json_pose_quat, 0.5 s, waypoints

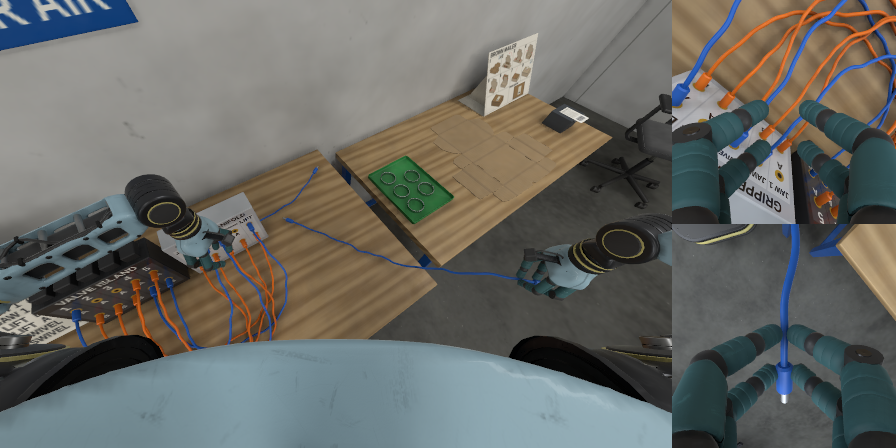R 273 -459 1053, 0 -1 -100, 97 -22 0, 2, tips 19 -9 130, 19 10 130, -19 12 131, -19 -12 131. L 335 295 1057, -1 0 -100, -98 22 1, 22, tips 19 19 131, 19 -19 131, -19 -19 131, -19 19 131. Base. Head 0 60. Camera 119 1 1576, 51 0 -86, 0 -100 0
{"right": {"position": [0.273, -0.459, 1.053], "rotation": [0.003, 0.782, 0.623, -0.002], "gripper": 0.002, "thumb": [0.019, -0.009, 0.130], "index": [0.019, 0.010, 0.130], "middle": [-0.019, 0.012, 0.131], "ring": [-0.019, -0.012, 0.131]}, "left": {"position": [0.335, 0.295, 1.057], "rotation": [0.005, 0.626, -0.780, -0.001], "gripper": 0.022, "thumb": [0.019, 0.019, 0.131], "index": [0.019, -0.019, 0.131], "middle": [-0.019, -0.019, 0.131], "ring": [-0.019, 0.019, 0.131]}, "base": [0.000, 0.000, 0.000], "head": [0.002, 1.039]}

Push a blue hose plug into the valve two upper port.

{"right": {"position": [0.273, -0.460, 1.052], "rotation": [0.002, 0.782, 0.623, -0.002], "gripper": 0.000, "thumb": [0.019, 0.005, 0.123], "index": [0.019, -0.011, 0.119], "middle": [-0.019, -0.011, 0.119], "ring": [-0.019, 0.012, 0.119]}, "left": {"position": [0.449, 0.154, 1.035], "rotation": [-0.002, 0.565, -0.825, 0.000], "index": [0.019, -0.020, 0.131], "middle": [-0.019, -0.020, 0.131], "ring": [-0.019, 0.020, 0.131]}}
